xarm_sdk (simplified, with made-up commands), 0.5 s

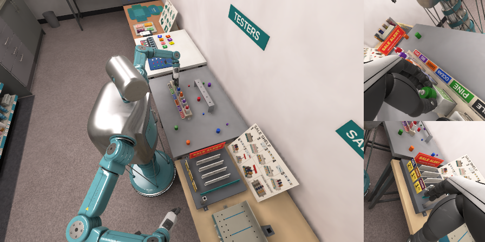R 280 -484 188, 0 0 -100, 51 86 0, 96, tips 15 -12 123, 21 106 124, 4 106 125. L 248 555 95, 1 0 -100, -18 98 0, 19, tips 16 -30 124, 24 -64 125, 6 -65 125. Base. Camera 355 -535 1114, -4 56 -83, 100 4 -2
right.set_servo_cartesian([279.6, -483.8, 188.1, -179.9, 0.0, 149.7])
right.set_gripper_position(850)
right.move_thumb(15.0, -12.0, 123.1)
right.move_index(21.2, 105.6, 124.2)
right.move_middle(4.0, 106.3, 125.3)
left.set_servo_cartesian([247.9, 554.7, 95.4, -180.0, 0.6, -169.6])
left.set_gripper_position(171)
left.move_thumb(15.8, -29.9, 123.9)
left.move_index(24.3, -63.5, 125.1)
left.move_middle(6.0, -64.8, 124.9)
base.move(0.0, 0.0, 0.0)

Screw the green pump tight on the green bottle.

right.set_servo_cartesian([279.9, -484.0, 188.0, -180.0, 0.0, 149.6])
left.set_servo_cartesian([248.2, 554.5, 94.1, -180.1, -0.1, -215.8])
left.set_gripper_position(40)
left.move_thumb(17.2, -45.5, 119.4)
left.move_index(22.9, -56.7, 123.0)
left.move_middle(6.5, -57.0, 121.8)
base.move(-0.2, 0.1, 0.0)
